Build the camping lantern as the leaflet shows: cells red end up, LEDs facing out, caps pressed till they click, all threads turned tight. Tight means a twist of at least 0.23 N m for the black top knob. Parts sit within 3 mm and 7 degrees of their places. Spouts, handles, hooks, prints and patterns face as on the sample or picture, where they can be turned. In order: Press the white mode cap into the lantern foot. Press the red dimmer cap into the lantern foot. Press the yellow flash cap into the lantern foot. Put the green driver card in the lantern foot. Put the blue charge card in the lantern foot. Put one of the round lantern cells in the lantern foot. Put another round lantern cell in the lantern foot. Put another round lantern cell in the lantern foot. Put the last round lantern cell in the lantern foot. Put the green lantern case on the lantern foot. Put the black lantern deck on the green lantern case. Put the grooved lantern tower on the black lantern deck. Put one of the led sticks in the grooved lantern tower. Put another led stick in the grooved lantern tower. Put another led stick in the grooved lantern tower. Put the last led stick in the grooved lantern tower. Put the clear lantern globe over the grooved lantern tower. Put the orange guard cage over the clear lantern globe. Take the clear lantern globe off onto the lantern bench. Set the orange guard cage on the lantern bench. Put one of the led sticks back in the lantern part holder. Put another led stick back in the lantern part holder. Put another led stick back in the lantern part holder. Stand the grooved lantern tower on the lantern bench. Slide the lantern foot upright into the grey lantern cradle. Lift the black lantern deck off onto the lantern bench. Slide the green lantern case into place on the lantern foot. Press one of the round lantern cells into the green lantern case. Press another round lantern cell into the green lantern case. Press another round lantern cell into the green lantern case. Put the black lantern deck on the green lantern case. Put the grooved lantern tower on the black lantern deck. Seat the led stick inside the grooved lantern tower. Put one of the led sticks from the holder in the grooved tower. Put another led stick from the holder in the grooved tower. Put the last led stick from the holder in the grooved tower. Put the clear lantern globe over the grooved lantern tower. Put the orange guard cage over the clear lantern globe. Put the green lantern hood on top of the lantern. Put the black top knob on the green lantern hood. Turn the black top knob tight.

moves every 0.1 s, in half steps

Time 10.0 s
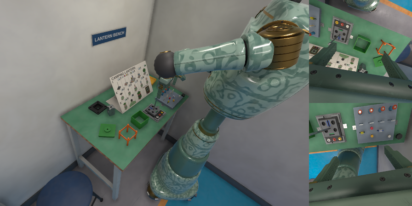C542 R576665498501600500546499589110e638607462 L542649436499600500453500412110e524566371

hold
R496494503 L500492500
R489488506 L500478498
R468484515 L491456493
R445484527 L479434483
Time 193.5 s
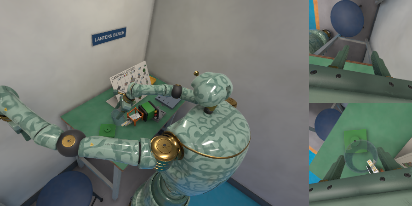C542 R476694422457590490477499597079e567654449 L388670350500600500418500557054e455628323

R441572457498520514500
R454582467500516512500
R468586477501510508500
R484578490501506504500
R498582498
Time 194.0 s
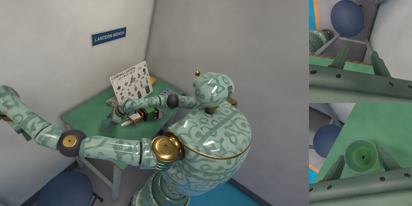C542 R462709412444583498492497600079e561662435 L390669350499600500418500557054e455628323

R503590504
R490504504500500498500
hold
hold
hold
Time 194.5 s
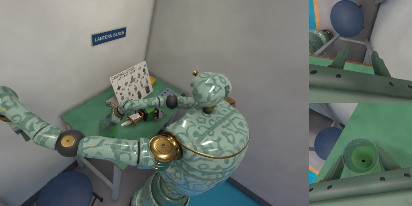C542 R460711412442581497491498600079e562663435 L388671350500600500418500557054e454628323

hold
R500486502
R504474497
R519470477500496500500
R534474456500492500500
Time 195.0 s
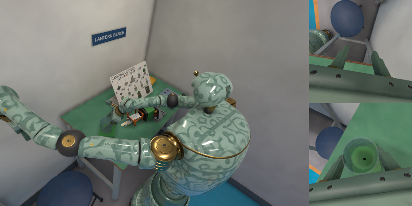C542 R462706410442582496490498599078e562662437 L388670350500600500418500557054e455628323

R548482434500486498500
R560490416500484498500e514510510
R569500406500482500500e513514504
R570506404500480500500
R567516407498482498500
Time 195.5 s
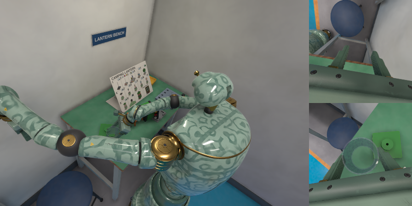C542 R477704388443582488476497597078e566666438 L388670350500600500418500557054e455628323

R562526414498484498500
R547534436500486498500
R528536461500492500500
R513528482498496500500
R505516493
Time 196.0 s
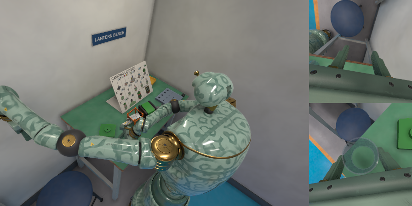C542 R488712373446582482466498594078e568672435 L388670350500600500418500557054e455628323

R502508500
hold
hold
hold
R502502500
R502506500
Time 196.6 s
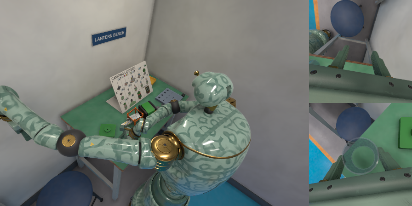C542 R488714373446582482466499594078e568673435 L388670350500600500418500557054e455628323

R502510500500500502500
R502510500
hold
hold
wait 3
R502500502
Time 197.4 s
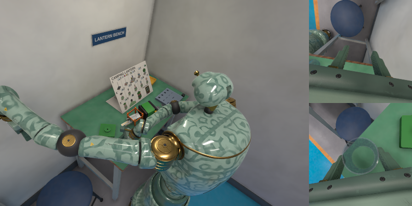C542 R488715373445581482466498594078e569674435 L388670350500600500418500557054e455628323

hold
hold
hold
R502502500500500500525
hold
hold
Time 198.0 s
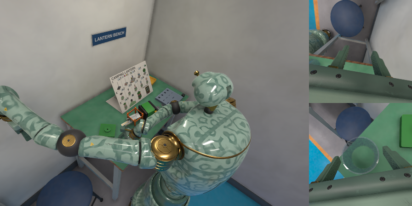C542 R488716373445581482466499594103e570674435 L388670350500600500418500557054e455628323

R500498500
hold
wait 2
R502486500
R502470500
R500454502502500500500
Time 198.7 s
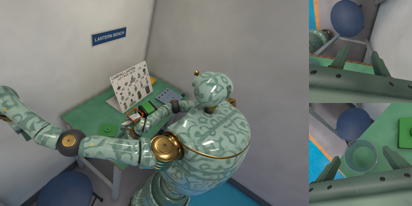C542 R488712373445581482466498594103e569673435 L388670350500600500418500557054e455628323

R501444508502498498500
R509448529504494489500
R517462556509488480500
R523474581512482474500
R527482599514478470500
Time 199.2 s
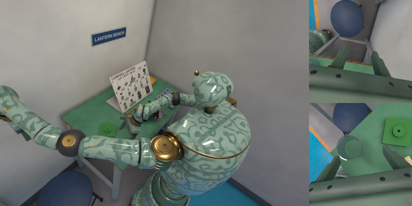C542 R492701387460590483456498590103e567662443 L388670350500600500418500557054e455628323

R529488607515478467500
R529492609519478469500
R529496611521476468500
R529500611521476468500
R530502613524478470500
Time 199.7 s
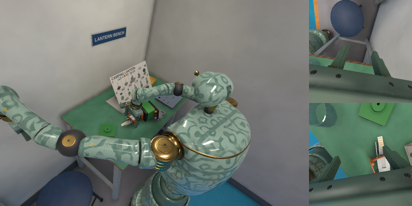C542 R500699417491599494438499578103e569650453 L388670350500600500418500557054e455628323

R527504611524478472500
R524506604524480474500
R522512592523482478500
R516516564516488485500
R510520537509494491500
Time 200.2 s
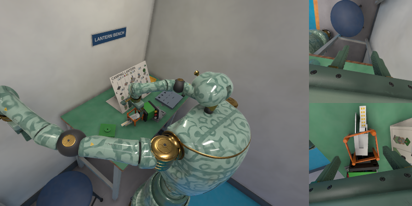C542 R506702439509599512426499567103e569644455 L388670350500600500418500557054e455628323

R504518516
R503514504
hold
hold
hold
R502506500
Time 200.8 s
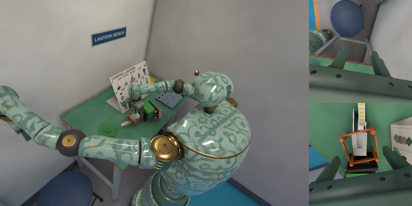C542 R506705441511599513426499567103e569646455 L388670350500600500418500557054e455628323

R502514502
R503524504500498500500
R503528504
R502530502
R502530502
